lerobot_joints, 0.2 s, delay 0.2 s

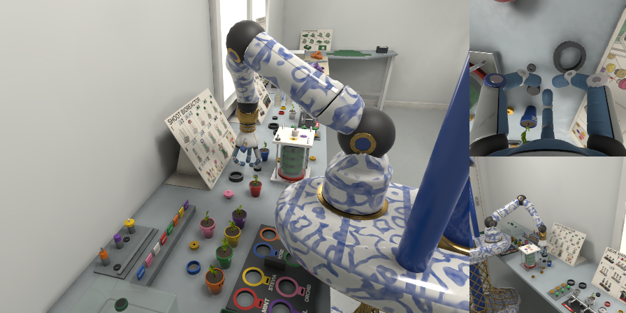R joints 1 55 -42 105 55 43 -59, 449 -245 50, 1 1 -100, 97 -26 1, 19, tips 0 -20 131, 14 8 131, -15 8 131. Torso joints 592. Base. Camera 60 607 602, 40 -78 -48, -89 -45 -2
{"j1.pos": 0.7, "j2.pos": 55.2, "j3.pos": -42.4, "j4.pos": 104.6, "j5.pos": 55.0, "j6.pos": 43.3, "j7.pos": -59.1, "grip.pos": 14, "thumb_x.pos": 0.0, "thumb_y.pos": -19.7, "thumb_z.pos": 131.5, "index_x.pos": 14.3, "index_y.pos": 8.2, "index_z.pos": 131.3, "middle_x.pos": -14.8, "middle_y.pos": 8.1, "middle_z.pos": 131.1, "t1.pos": 592.1, "forward.pos": 0.0, "left.pos": 0.0, "turn_left.pos": 0.0}

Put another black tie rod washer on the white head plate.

{"j1.pos": -0.1, "j2.pos": 55.4, "j3.pos": -44.3, "j4.pos": 106.6, "j5.pos": 57.7, "j6.pos": 43.5, "j7.pos": -48.2, "grip.pos": 16, "thumb_x.pos": 0.0, "thumb_y.pos": -19.5, "thumb_z.pos": 132.6, "index_x.pos": 16.4, "index_y.pos": 9.7, "index_z.pos": 132.7, "middle_x.pos": -17.2, "middle_y.pos": 9.6, "middle_z.pos": 132.5, "t1.pos": 592.1, "forward.pos": 0.0, "left.pos": 0.0, "turn_left.pos": 0.0}
